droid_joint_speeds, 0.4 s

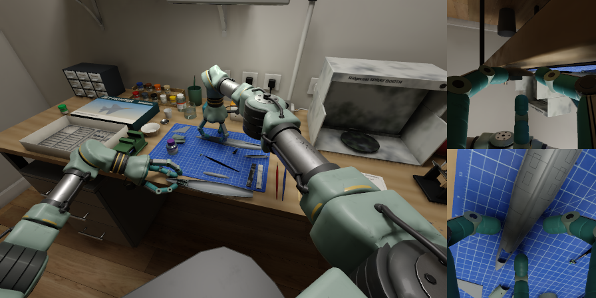R joints 89 22 -88 24 -126 109 21, 674 -341 25, 0 0 -100, -60 80 0, 53, tips 0 -34 135, 30 17 136, -30 17 136. L joints 63 5 -53 54 -105 97 16, 541 -118 26, -32 -81 -50, 90 -8 -43, 36, tips 0 27 146, 22 -13 146, -22 -13 146. Torso joints 198. Camera 101 -44 494, 67 -39 -64, -50 -87 0

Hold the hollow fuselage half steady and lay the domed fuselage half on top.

[-0.07, 0.02, 0.02, 0.05, 0.01, -0.08, 0.07, 0.66, 0.000, 0.008, -0.005, -0.006, -0.003, -0.003, 0.006, -0.003, -0.003, -0.01, 0.01, 0.00, 0.01, 0.00, 0.00, 0.00, 0.82, 0.000, -0.012, 0.000, -0.013, 0.006, 0.000, 0.009, 0.004, 0.000, 0.000]
